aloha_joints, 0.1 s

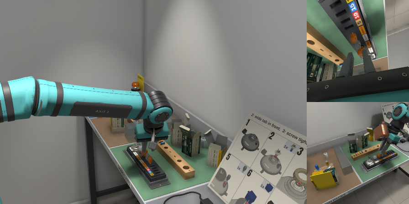R joints -16 -11 116 26 70 -82, 517 232 83, -1 43 -90, -100 0 1, 22. Camera 287 -698 636, 24 90 -36, 97 -25 2
[-0.287, -0.187, 2.017, 0.461, 1.219, -1.427, 0.20]

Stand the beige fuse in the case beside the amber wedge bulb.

[-0.323, -0.210, 2.027, 0.428, 1.112, -1.170, 0.23]
